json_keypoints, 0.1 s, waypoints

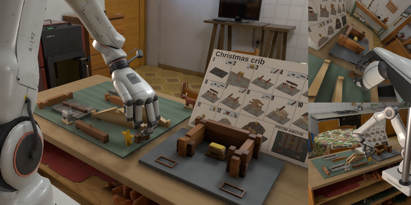R 530 88 62, 1 0 -100, -17 -98 0, 29, tips 21 41 176, 34 92 178, 9 92 178, -14 57 93, -30 55 85. Base. Camera -101 -455 502, 72 57 -39, 62 -78 1
{"arm": {"points": [528.5, 88.8, 181.5, 533.8, 112.4, 61.5, 525.4, 64.0, 61.6], "thumb": [21.2, 41.4, 176.2], "index": [33.6, 91.9, 178.0], "middle": [8.7, 91.9, 177.8], "ring": [-13.9, 57.0, 93.5], "little": [-29.9, 55.4, 84.7]}, "base": [0.0, 0.0, 0.000]}

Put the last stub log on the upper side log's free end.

{"arm": {"points": [528.5, 88.8, 177.5, 533.9, 112.5, 57.5, 525.3, 63.8, 57.6], "thumb": [21.4, 41.1, 176.0], "index": [33.6, 92.3, 177.8], "middle": [8.7, 91.8, 177.9], "ring": [-14.1, 57.0, 94.1], "little": [-29.6, 55.5, 83.9]}, "base": [0.1, -0.8, -0.001]}
